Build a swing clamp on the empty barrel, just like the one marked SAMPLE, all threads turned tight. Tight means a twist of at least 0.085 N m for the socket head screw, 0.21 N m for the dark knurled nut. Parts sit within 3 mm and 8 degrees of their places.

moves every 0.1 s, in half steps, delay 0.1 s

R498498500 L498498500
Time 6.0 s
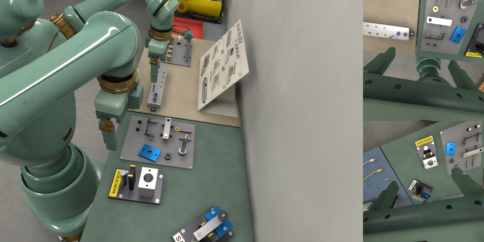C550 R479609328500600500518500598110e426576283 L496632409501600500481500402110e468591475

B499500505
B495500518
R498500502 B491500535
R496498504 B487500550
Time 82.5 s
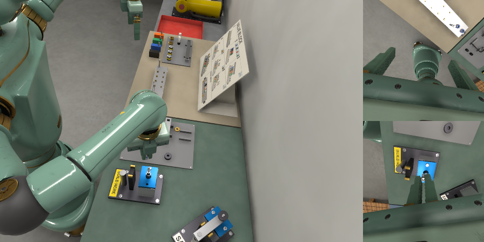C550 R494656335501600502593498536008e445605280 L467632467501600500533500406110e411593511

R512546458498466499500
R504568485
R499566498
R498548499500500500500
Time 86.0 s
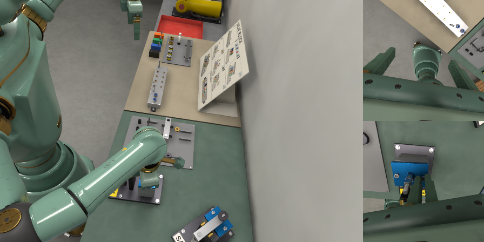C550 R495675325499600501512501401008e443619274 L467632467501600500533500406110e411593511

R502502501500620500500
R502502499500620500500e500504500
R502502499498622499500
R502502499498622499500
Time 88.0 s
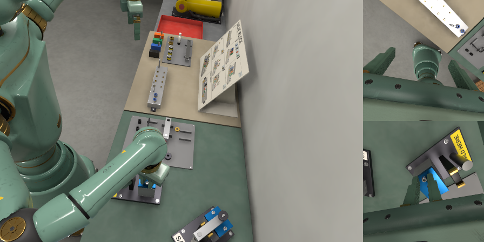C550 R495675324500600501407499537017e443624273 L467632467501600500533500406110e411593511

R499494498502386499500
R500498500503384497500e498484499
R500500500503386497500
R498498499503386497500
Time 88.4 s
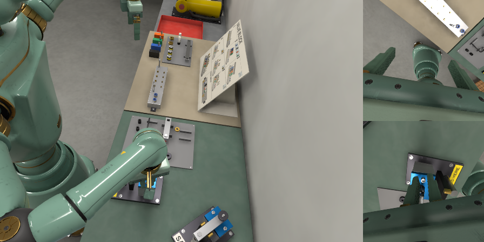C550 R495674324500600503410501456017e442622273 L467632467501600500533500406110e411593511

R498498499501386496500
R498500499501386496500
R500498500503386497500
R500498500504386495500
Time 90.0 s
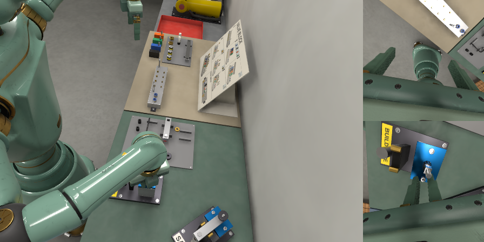C550 R495676325500600507590496543017e441616273 L467632467501600500533500406110e411593511

hold
R500498500500502500483
hold
R500500500500500500500
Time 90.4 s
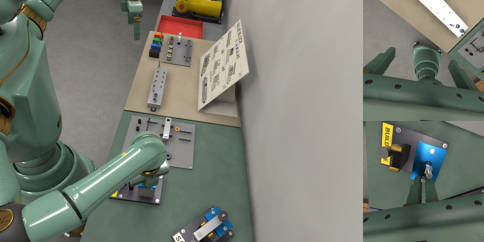C550 R495676325500600507590497543009e441616273 L467632466501600500533500406110e411593511

hold
R500500500499524502500
R500500500501570504500
R500500500500602506500
R500500500500612508500
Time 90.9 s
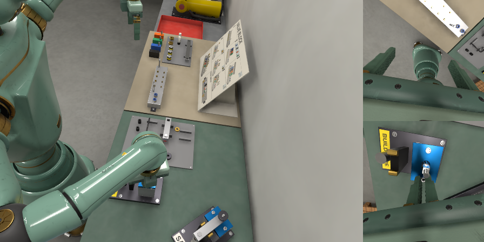C550 R495676325500600507598498521009e441617272 L467632467501600500533500406110e411593511

R500500500500614508500
R500500500500614508500
R500500500500614508500
R500500500500614508500e502504501
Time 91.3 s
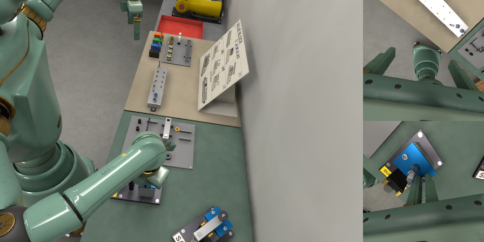C550 R495676325500600507582504442009e441619272 L467631467501600500533500406110e411593511

R500500500500614508500
R500500500500614508500
R500500500500614508500
R500500500498614508500
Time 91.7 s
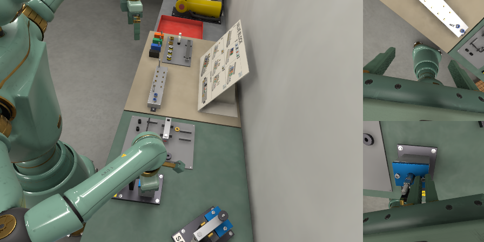C550 R495676325500600508512508401009e442621272 L467631467501600500533500406110e411593511

R500500500498614508500e500502500
R500500500500614508500
R500500500500614508500
R500500500500614508500
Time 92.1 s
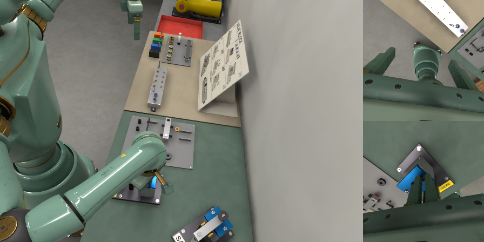C550 R495676325500600507434506425008e442622272 L467631467501600500533500406110e411593511

R500500500500614508500
R500500500500614506500
R500500500500614508500
R500500500500614508500
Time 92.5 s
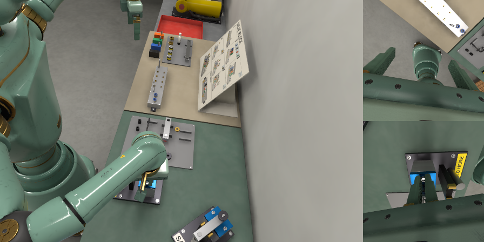C550 R495676325501600508400501499008e442624272 L467632467501600500533500406110e411593511

R500500500500588506500e500502500
R500500500501544504500
hold
R500502500500502500500
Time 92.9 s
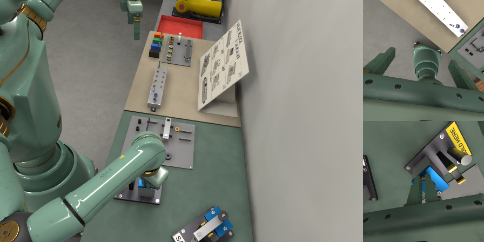C550 R495676325500600508417496556008e442625272 L467631467501600500533500406110e411593511

hold
hold
hold
R500502500500498500510
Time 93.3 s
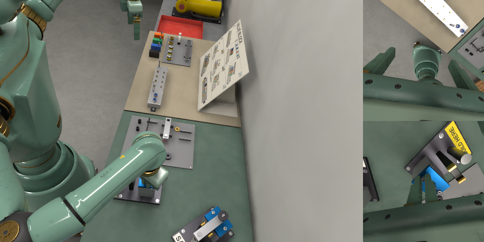C550 R495676325500600508418496557008e442625272 L467632467501600500533500406110e411593511

R500502500500498500509
hold
R498498499
R499494498501476498500
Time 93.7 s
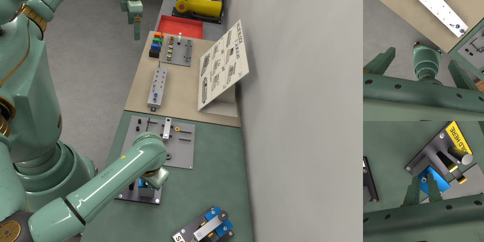C550 R496676325500600508418496557017e442625272 L467632467500600500533500406110e411593511

R500490494500432494500
R498488491500398492500
R498492493500386492500
R499496496500386492500
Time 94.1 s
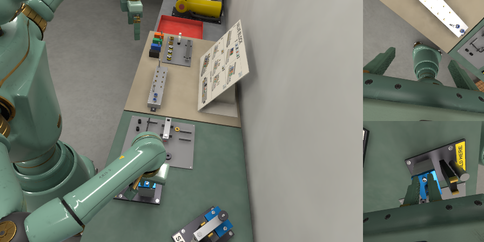C550 R495674324501600508400500507017e441624271 L467632467501600500533500406110e411593511

R500498500500386492500
R500498500500386492500
R498498499500386492500e498484499
R498500499500386492500
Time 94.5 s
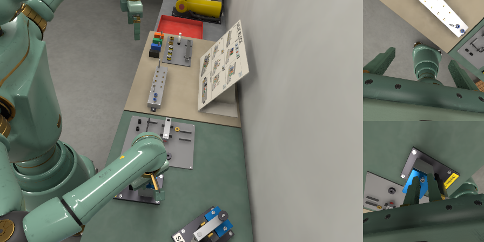C550 R495674323500600508428505431017e441623271 L467632467501600500533500406110e411593511

R498500499500386492500
R500498500500386492500
R500498500500386492500
R500498500500386492500
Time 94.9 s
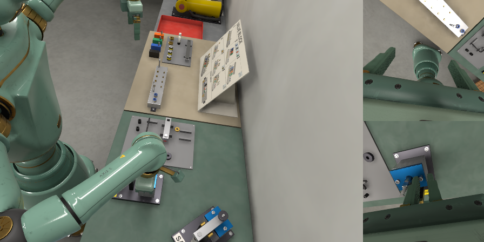C550 R495674323500600507504507400017e441620272 L467632466501600500533500406110e411593511

R498500499500386492500
R498500499502386492500
R498498499502386492500
R500500500500386492500e498490499
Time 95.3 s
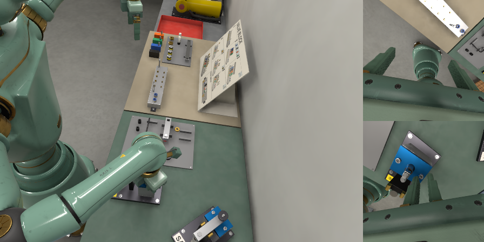C550 R495674323500600508577505436017e441619272 L467632467501600500533500406110e411593511

R499500504501386490500
R498504506500386492500
R500508506500386492500
R500510506502410494483
